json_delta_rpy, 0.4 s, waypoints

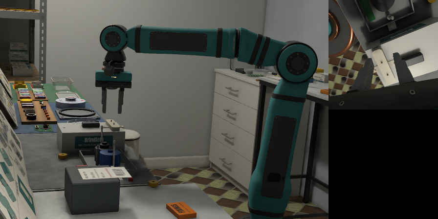R 522 -141 138, 1 1 -100, 100 -6 1, 38. Base. Camera 708 1406 465, -22 -95 -20, -98 21 6

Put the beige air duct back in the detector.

{"arm": {"position": {"x": -7.7, "y": -62.6, "z": -8.3}, "rotation": {"roll": -0.4, "pitch": 0.1, "yaw": 8.9}}}
